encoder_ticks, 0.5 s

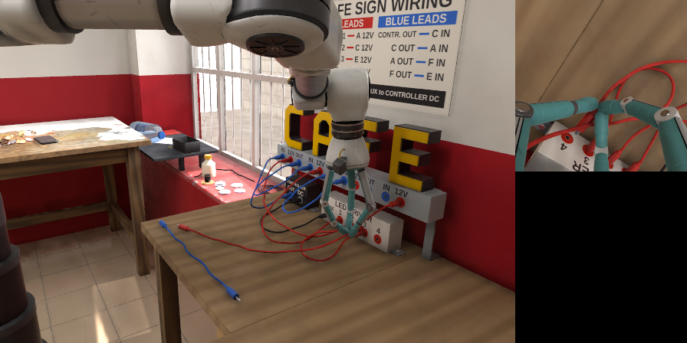R joints 94 49 -113 96 85 -66 -44, 632 -299 69, 9 -1 -100, -6 100 -1, 0, tips 0 -10 199, 1 2 199, -6 4 197. Torso joints 392. Base. Camera 54 -809 433, 54 78 -30, 82 -57 0
3119,2601,762,3144,3012,1298,1543,0,0,-10,199,1,2,199,-6,4,197,392,0,0,2048

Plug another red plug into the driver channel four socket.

3065,2543,770,3036,3011,1336,1497,5,0,3,195,-15,-8,191,6,-3,192,392,0,0,2048
